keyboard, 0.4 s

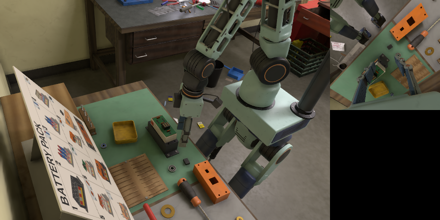R 131 673 632, -2 100 0, 3 0 -100, 68. Base. Camera 795, 7 67 74, 99 -11 0

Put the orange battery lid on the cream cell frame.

> d58 f22 s67 e33 l1
